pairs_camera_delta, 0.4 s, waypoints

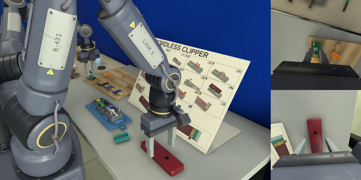R 75 167 628, 3 90 44, -83 27 -49, 68. L -242 -97 1162, 3 90 44, 72 -33 62, 26. Base. Camera 469, -3 -90 -44

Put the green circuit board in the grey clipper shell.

R: position x=+0 y=+0 z=+0 | L: position x=+1 y=+18 z=+8 rotation rx=+0.0 ry=-0.1 rz=+0.0 | base forward=+0 left=+0 turn_left=+0.0
